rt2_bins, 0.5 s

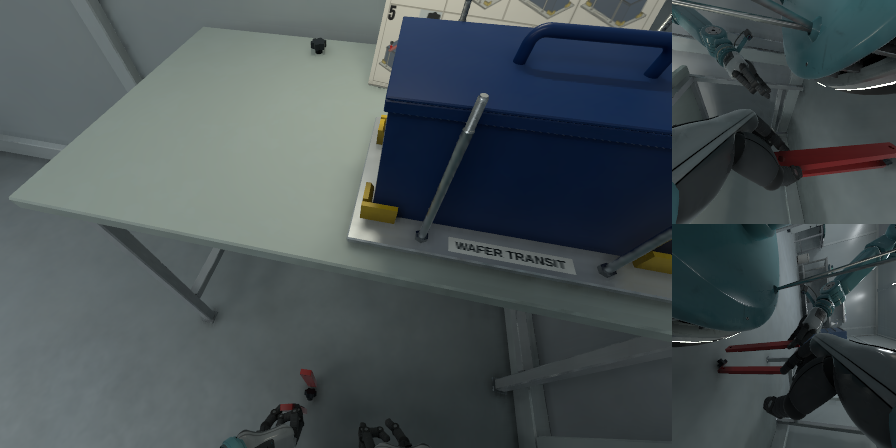R 291 -87 300, 60 18 -78, -11 98 14, 26, tips 15 19 124, 15 75 125, 6 43 74. L 322 107 280, 64 -10 -76, 0 99 -13, 12, tips 17 -27 124, 15 -65 125, 6 -45 62. Base. Head 0 55. Camera 290 0 1054, 57 0 -82, 0 -100 0

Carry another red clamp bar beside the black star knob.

0 128 128 128 128 128 128 186 128 128 128 128 128 128 128 128 128 142 114 113 127 130 106 255 127 128 129 128 128 128 128 128 128 128 128 128 128 128
